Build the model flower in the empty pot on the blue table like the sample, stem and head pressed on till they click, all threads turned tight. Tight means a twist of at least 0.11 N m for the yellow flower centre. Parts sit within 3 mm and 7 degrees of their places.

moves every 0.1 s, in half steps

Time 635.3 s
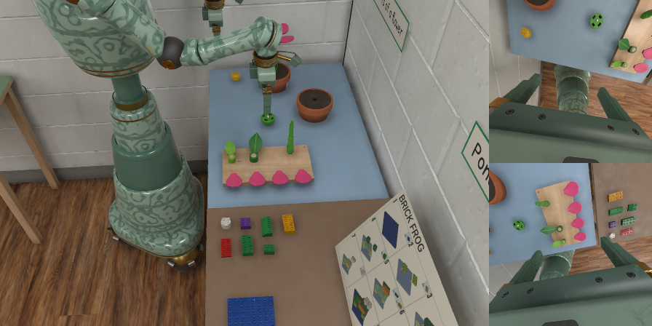C546 R513707508500600500506500400110e445674523 L472710598499600500505500400110e446657665

hold
B501498496
B503494487
R500500497 B506487474
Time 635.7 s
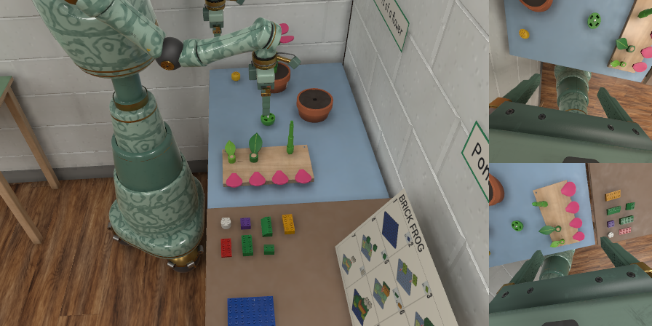C546 R512707504500600500503500400110e444674521 L473710595499600500502500400110e448657664

B509481460
B512475448
L500498494 B514470438
B516466430
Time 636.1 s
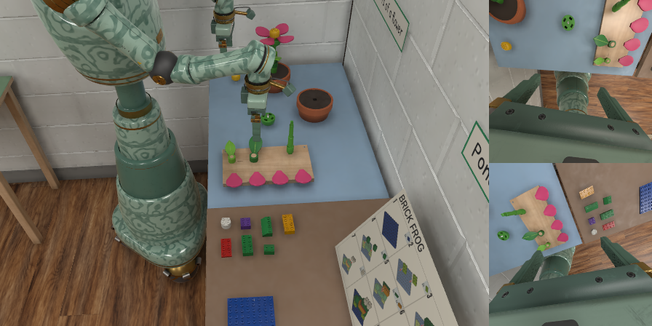C546 R507707479500600500490500401110e442674504 L480710574499600500489500401110e466657645

B517464425
B517462423
B516462423
B516463425
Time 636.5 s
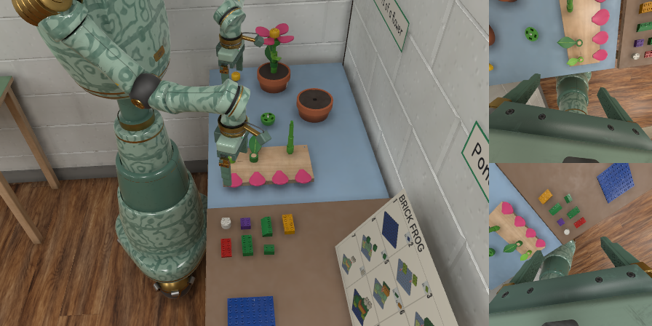C546 R488707435500600500466500406110e433674479 L486710534499600500465500407110e488657610

B515466429
B514469436
B512474447
B510479457
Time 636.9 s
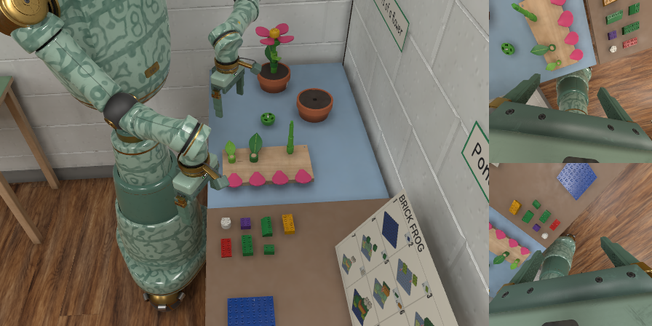C546 R471707410501600500451501413110e421674459 L485710507499600501450500413110e500657578

B507486470
B504493484
hold
hold
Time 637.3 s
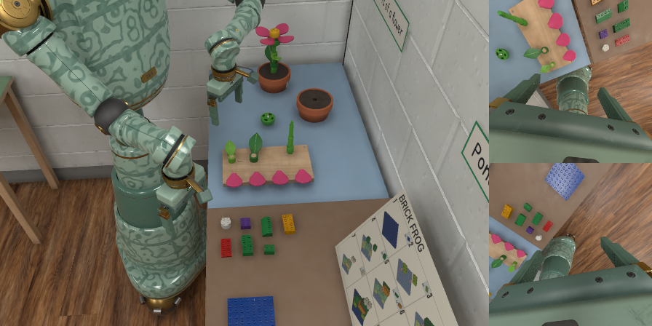C546 R463707402501600500446501416110e417674454 L483710499499600501445500416110e502657568

hold
hold
hold
hold
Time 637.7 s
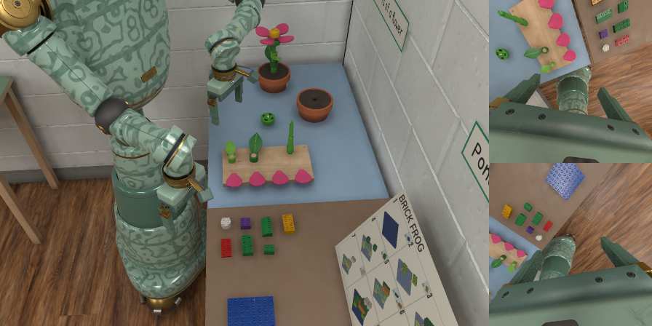C546 R463707402501600500446500416110e417674454 L483710499499600500445500416110e502657568

hold
hold
R500498500 L500498500
Re501512496 Le507506498
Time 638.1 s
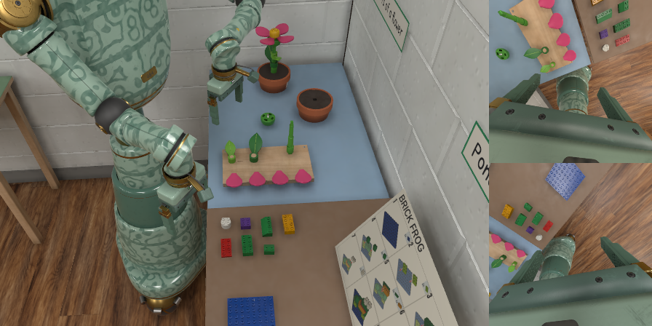C546 R464707402500600500446500416110e417674454 L483710499499600500445500416110e502657568

Re504524493 Le513510495
R499498501e507530493 L499498501e517514494
R500496500e517526500 Le517514494
Re531518516 Le517514494
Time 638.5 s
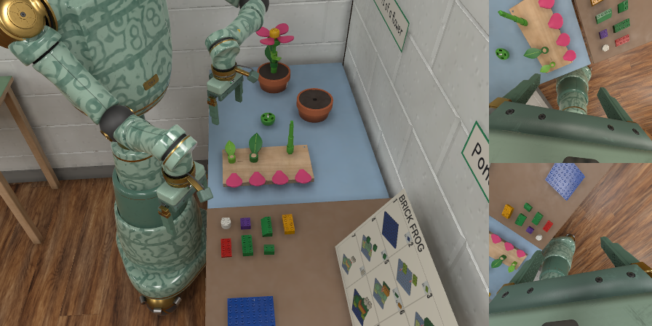C546 R463707402501600500446500416110e419679453 L483710499499600500445500416110e505660567

Re543508527 Le514512494
R500500503e537502527 L500500500e511510494
Re524502518 L500502500e507506496
hold
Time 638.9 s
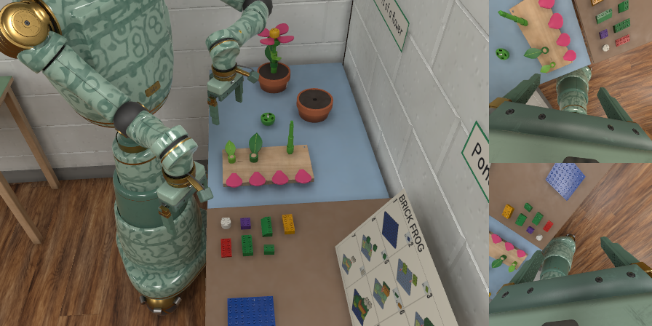C546 R464707402501600500446500416110e426680458 L483710499499600500445500416110e508662566

hold
hold
hold
hold
L522506515500486500490
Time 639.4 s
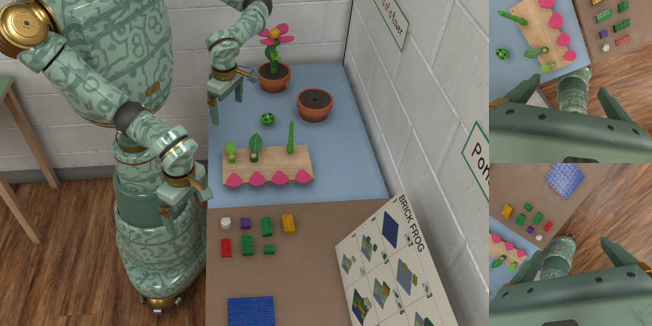C546 R464707402501600500446500416110e426680458 L483710499499600500445500416110e508662566

L546514530500468500474
L569530547500454500500
L580544555500448500485
L590552559499446499500e485514574
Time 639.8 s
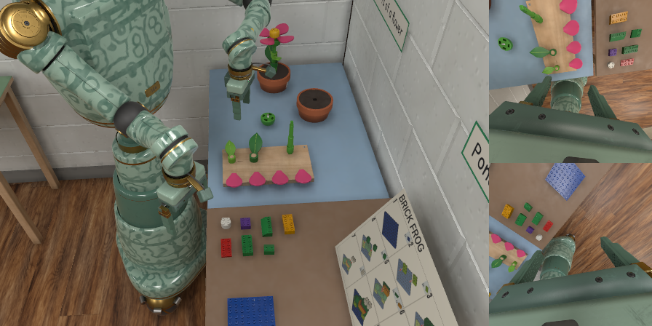C546 R464707402501600500446500416110e426680458 L496716507499600500472500404069e508662578

L590554559499446499485
L588556559499446499500
L586556558499448499496
L586558558500448500500
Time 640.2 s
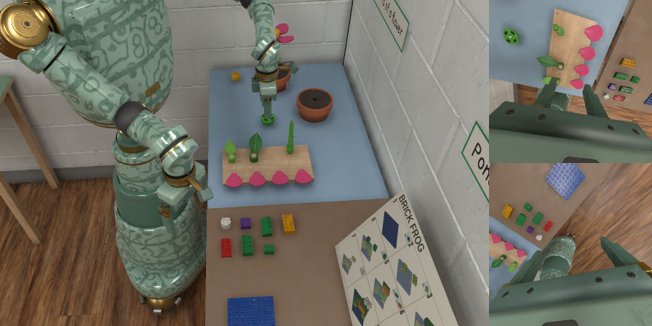C546 R464707402501600500446500416110e427680458 L515728519499600500511500401050e504664590

L587560556500448500500
L583564552500448497500
L575566549500450497500
L555566536499464499500
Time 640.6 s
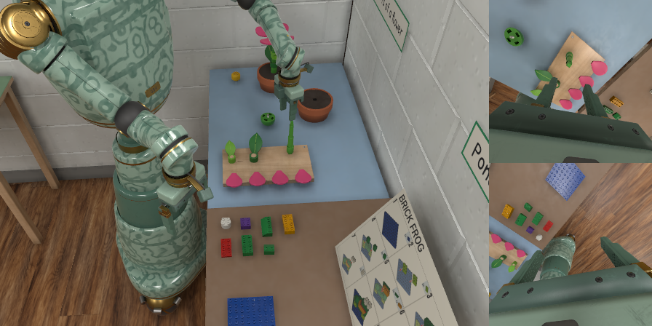C546 R464707402501600500446500416110e427680458 L532742531499600500547500412050e502666593

L530558521499480499500
L513536507500490497500
hold
L499500499500500500500
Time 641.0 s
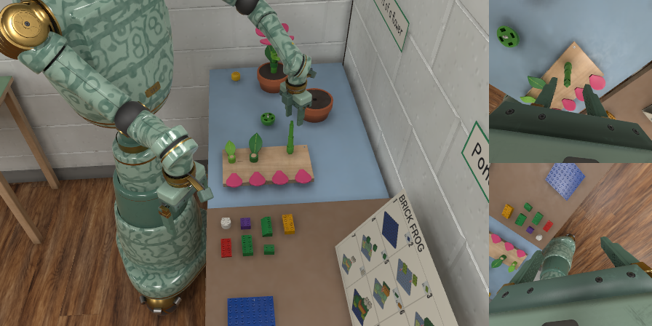C546 R464707402501600500446500416110e427680458 L536750533500600500556500417050e501669591

hold
hold
L499500499
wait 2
L499498499
hold
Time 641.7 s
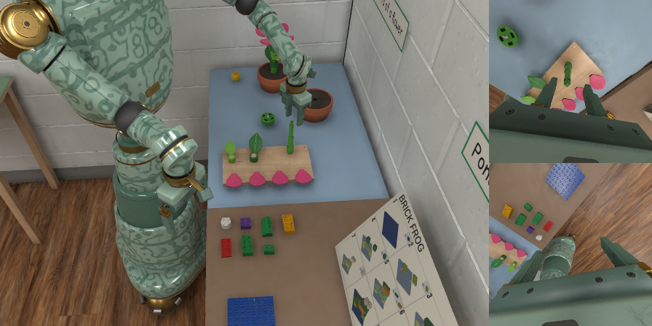C546 R464707402501600500446500416110e427680458 L536750533500600500555500417050e501669591

L499500499
hold
hold
L492520506
L486540512
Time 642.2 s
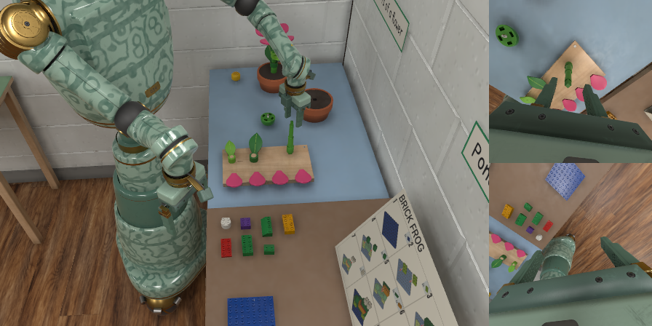C546 R464707402501600500446500416110e427680458 L535753534500600500555500417050e500670590

L489552509
L497554503
L499556499
L500552500
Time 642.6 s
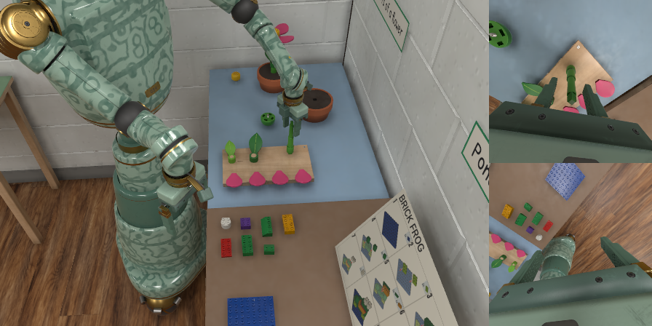C546 R464707402501600500446500416110e427681458 L534765534499600500555500417050e498674587

L499536501
L499518501
L500506500
hold
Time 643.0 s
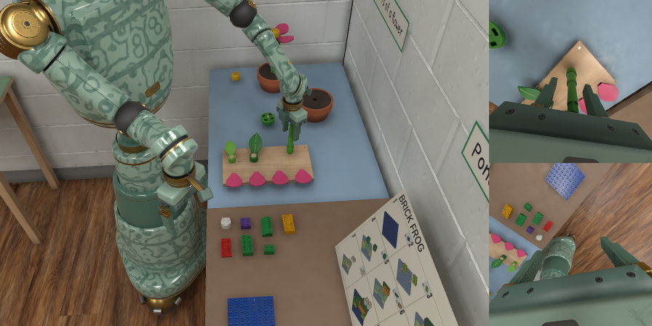C546 R464707402501600500446500416110e427680458 L534769535500600500555500417050e496677584

hold
L500498500500500500460
L500498500500500500460
L500498500500500500471
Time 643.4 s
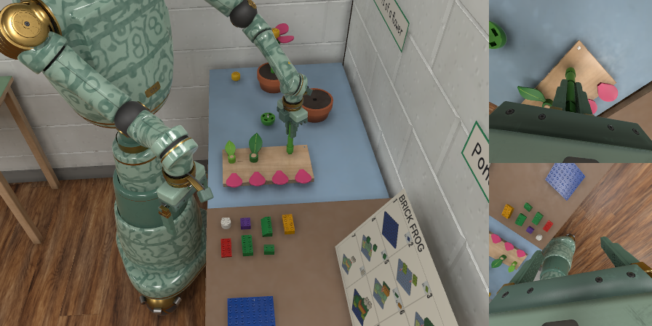C546 R464707402501600500446500416110e427680458 L534768535500600500555500417014e496677584

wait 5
L499498501
hold
hold
L499476501
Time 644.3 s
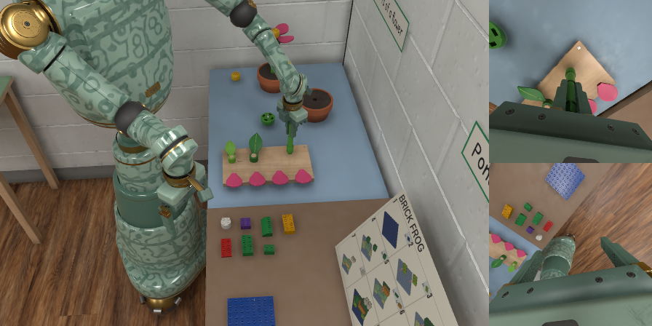C546 R464707402501600500446500416110e427680458 L534768535500600500555500417014e496676584

L499454501
L499446501
L499446501
L499436501
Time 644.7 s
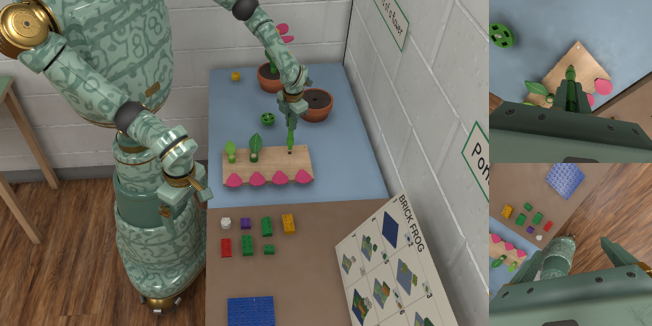C546 R464707402501600500446500416110e427680458 L534758535500600500555500417014e498672589

L500428500
L499432499
L499444499
L499468501
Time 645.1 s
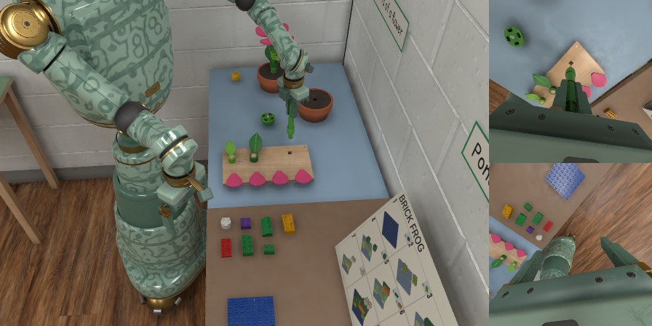C546 R464707402501600500446500416110e427680458 L534745535500600500555500417014e501667595

hold
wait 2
L499498499
hold
Re507500504 L500498500e503502503
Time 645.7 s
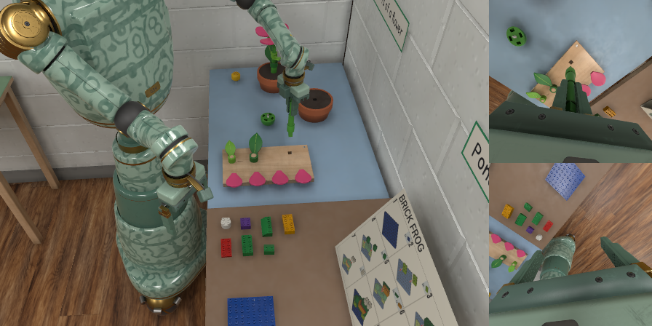C546 R464707402501600500446500416110e427681458 L534743535500600500555500417014e501666595

L500500500e503504503
R500500500
hold
hold
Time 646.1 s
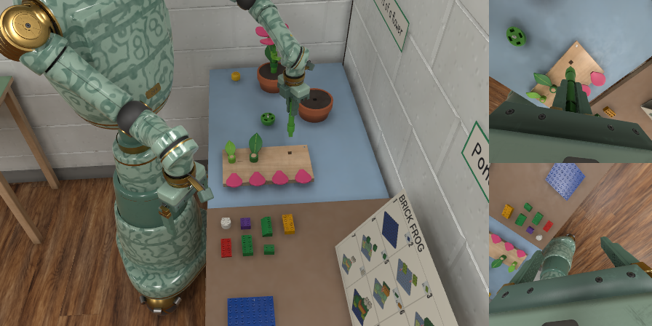C546 R464707402501600500446500416110e428681459 L534743535500600500555500417014e501667595

hold
L513492527
L528488555
L540488580
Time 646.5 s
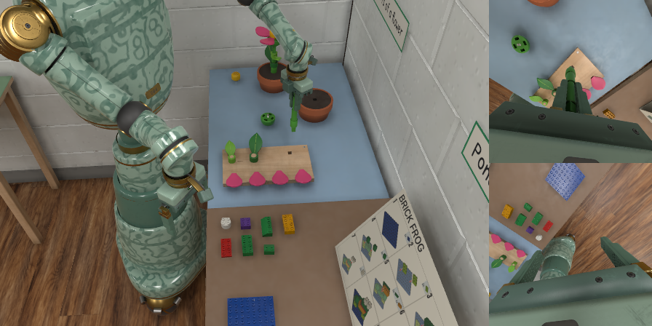C546 R464707402501600500446500416110e428681459 L538742542500600500555500417014e501665599

L547492592
L552492597
L550492598500500497500
L550490598
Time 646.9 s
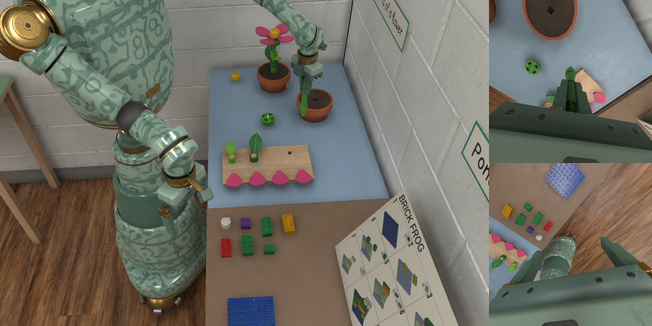C546 R464707402501600500446500416110e428681459 L549740562500600500555500417014e500660607

L552490599
L550490598
L550490598
L550490598
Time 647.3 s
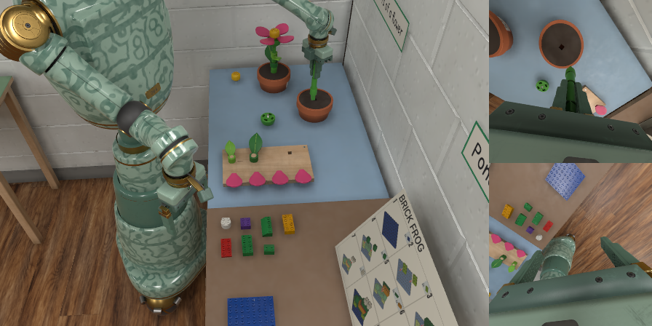C546 R464707402501600500446500416110e428681459 L560739583500600499555499417014e499656611

L547494592501500499500
L538512573
L528528549
L513524524
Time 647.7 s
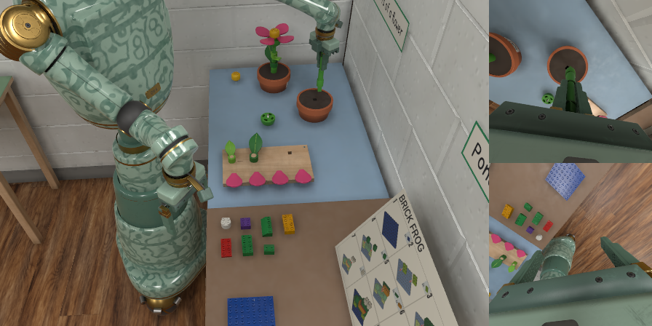C546 R464707402501600500446500416110e428681459 L567741596500600499555499417014e501658607

hold
hold
hold
hold
hold
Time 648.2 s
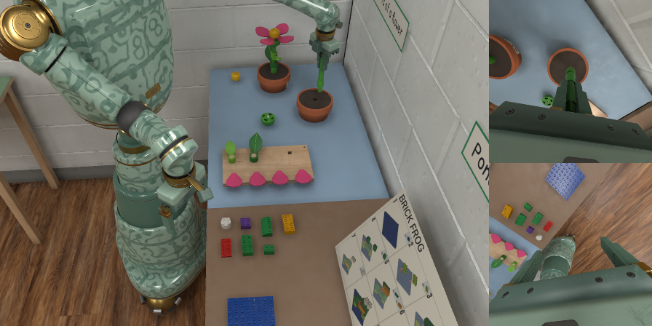C546 R464707402501600500446500416110e428681459 L567742597501600500555499417014e501658606

L500500497
hold
hold
hold
L491512497
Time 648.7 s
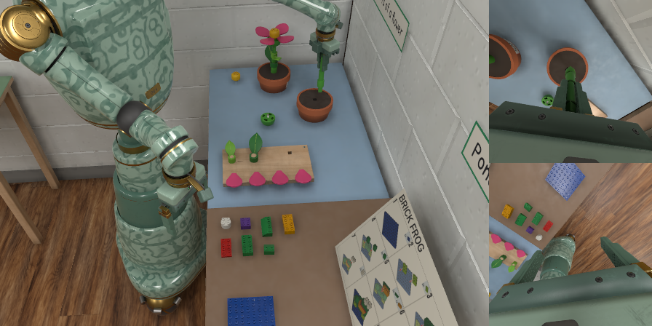C546 R464707402501600500446500416110e428681459 L567742597501600500555500417014e501659606

L486524495501502501500
L481530493
L481528493500502503500
L487518496
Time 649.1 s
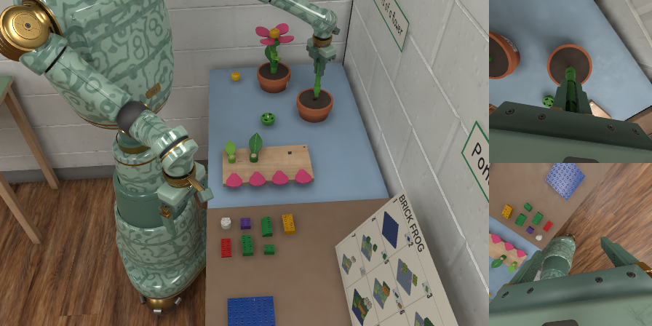C546 R464707402501600500446500416110e428681459 L564748595500600501554501416014e500661605

hold
hold
hold
L499502501500504500500
L500506503500508500500
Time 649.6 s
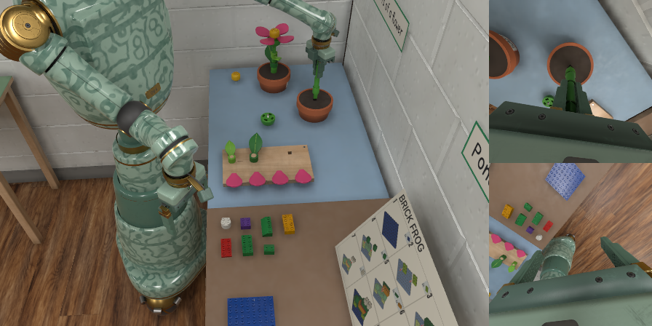C546 R464707402501600500446500416110e428681459 L564749595499600500553501415014e500662605

L500516503
L499520501
L499514501
L499508501
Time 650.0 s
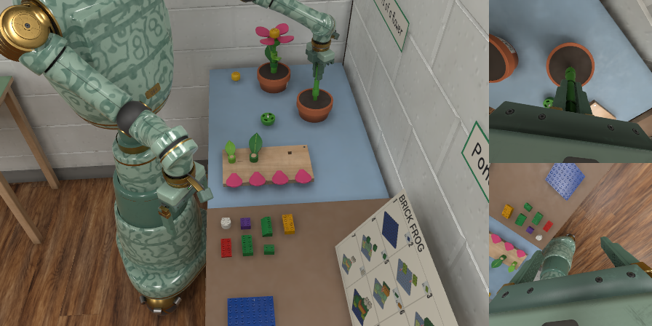C546 R463707402501600500446500416110e428681459 L564752595499600500551500414014e500663602

hold
hold
L499490501
L499472501
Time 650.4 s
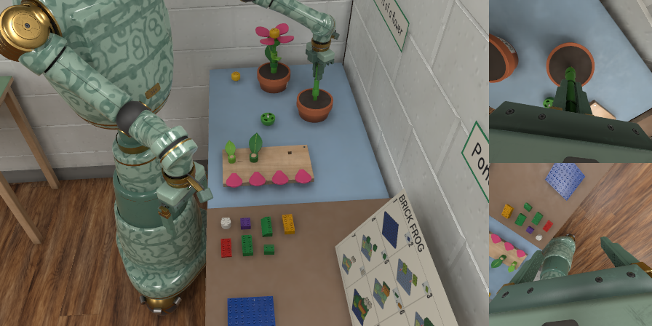C546 R463707402501600500446500416110e428681459 L564752595499600500551500414014e500663603

L499458501
L499458501
L509468505
L517480511499500501500
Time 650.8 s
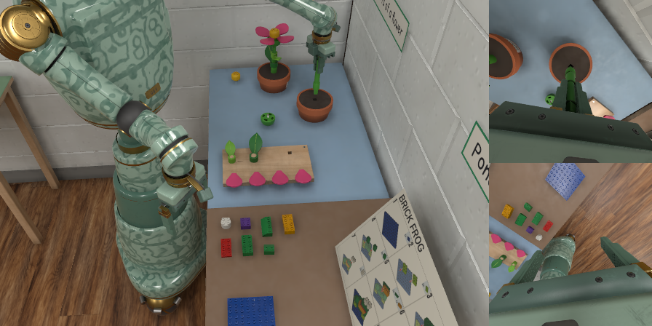C546 R464707402501600500446500416110e428681459 L564744596499600500551501414014e500659608

L514492508
hold
hold
hold
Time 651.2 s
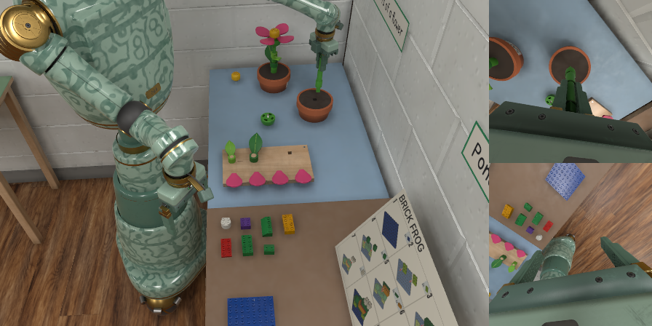C546 R464707402501600500446500416110e428681459 L566743597499600500551501414014e501659606

hold
L490522493500506500500
L481542488501508499500
L484534490501506499500
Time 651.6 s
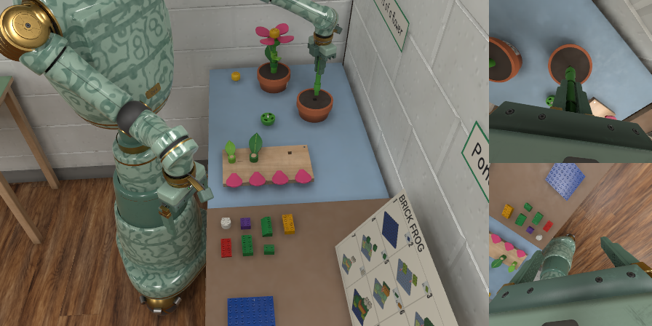C546 R464707402501600500446500416110e428681459 L564747596499600500548501412014e500661605

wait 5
L499498501
hold
hold
L500498500
hold
L500500500
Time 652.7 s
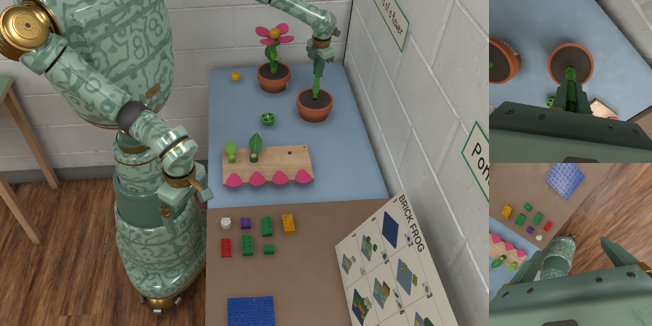C546 R464707402501600500446500416110e428681459 L564748596499600501547501412014e500662605

L500504500497504500500
L500508500497506500500
L500516500
L500522500500502500500
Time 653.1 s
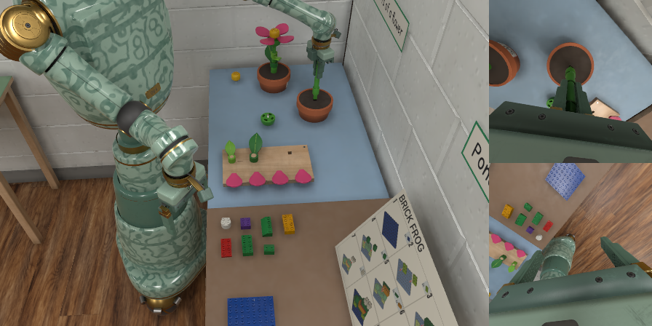C546 R464707402501600500446500416110e428681459 L564750596499600499545500411014e500663603

L500516500
hold
hold
hold
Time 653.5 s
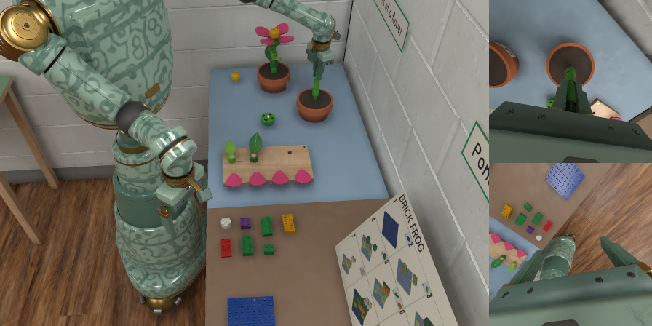C546 R463707402501600500446500416110e428681459 L564752596499600499545500410014e501664601

L499504501
L499502501
L500500503
hold
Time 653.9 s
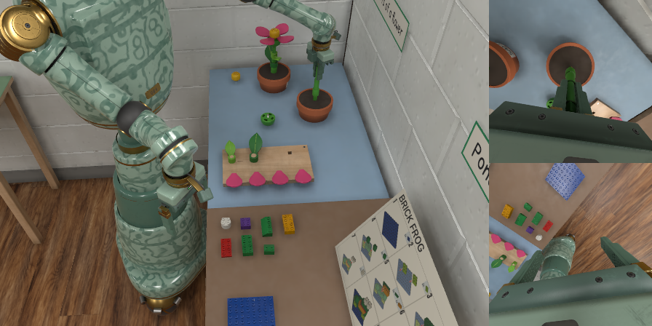C546 R464707402501600500446500416110e428681459 L564752596499600499544500410014e500663602

L499500501
hold
hold
L499500499
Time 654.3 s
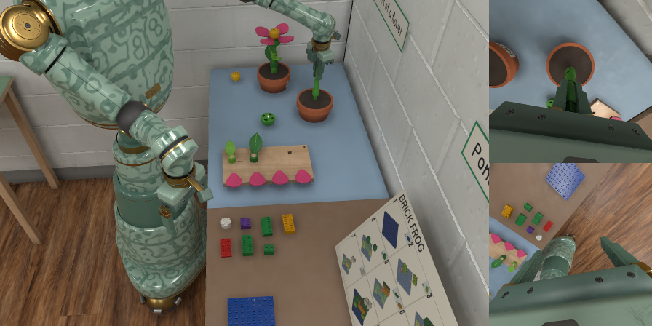C546 R464707402501600500446500416110e428681459 L564752596499600499544500410014e500663602

hold
hold
L501500499
L503500500
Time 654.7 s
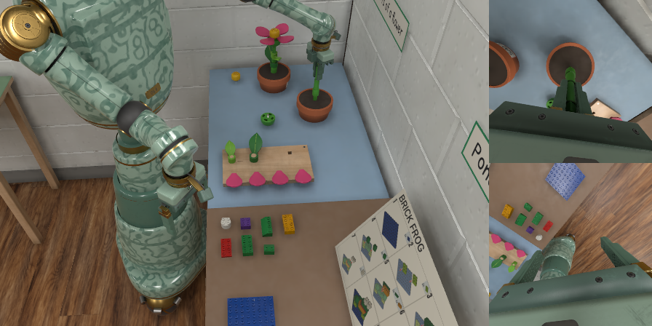C546 R464707402501600500446500416110e428681459 L564752596499600499544500410014e500663602

hold
L503500503
hold
L500500503
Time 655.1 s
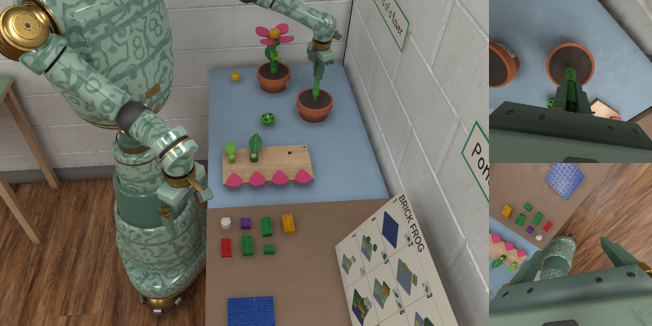C546 R464707402501600500446500416110e428681459 L564752596498600499544500410014e501664601

L499500504
L497500503
hold
L497502500
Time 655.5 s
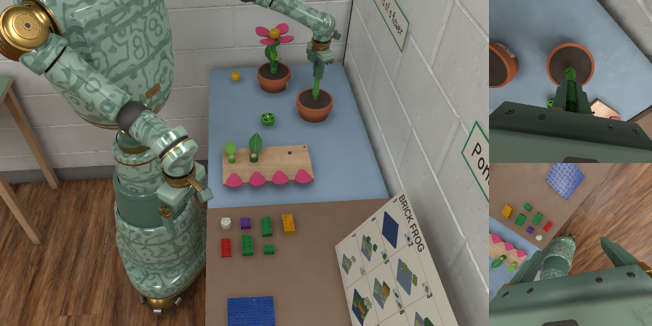C546 R464707402501600500446500416110e428681459 L564752596499600499544499410014e500663602

L496502499
L497502497
hold
L500500497
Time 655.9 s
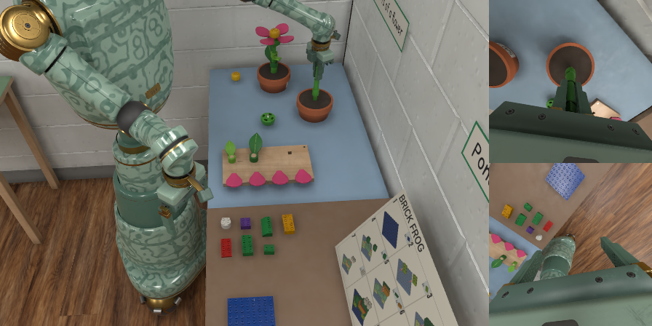C546 R464707402501600500446500416110e428681459 L564752596499600499545500410014e500663603

L500502500
hold
L500502503
hold
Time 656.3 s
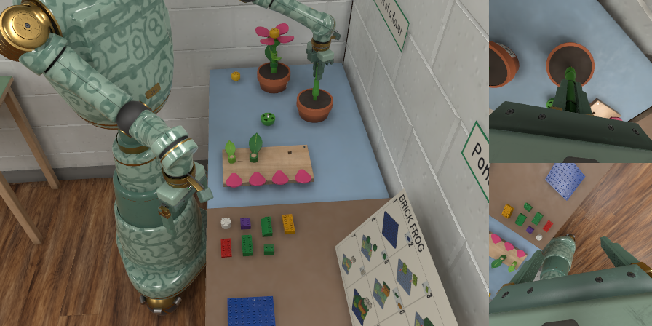C546 R464707402501600500446500416110e428681459 L564752596499600499545500410014e500664602

hold
L500502500
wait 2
L500512500
L500524500
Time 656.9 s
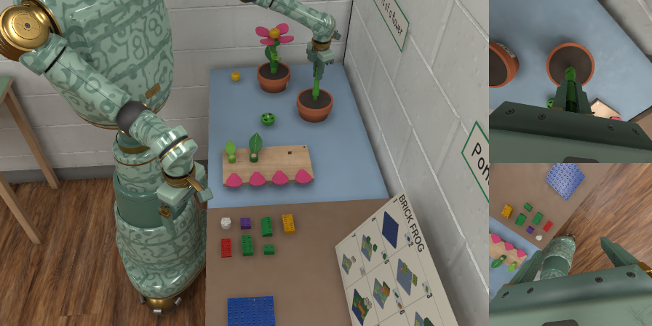C546 R463707402501600500446500416110e428681459 L564752596499600499545500410014e501664601

L500534500
L500546500
L500554500
L497556500
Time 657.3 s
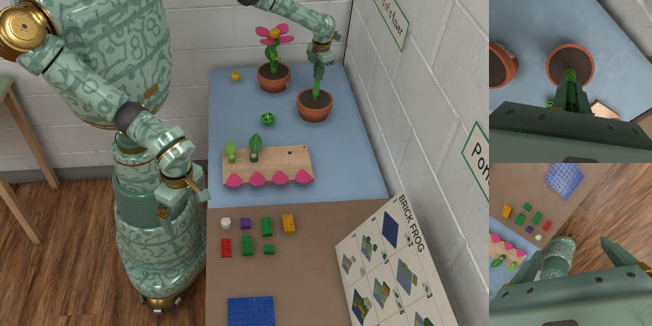C546 R463707402501600500446501416110e428681459 L564753596499600500545500411014e502664597

L506506503500500500500
hold
hold
hold
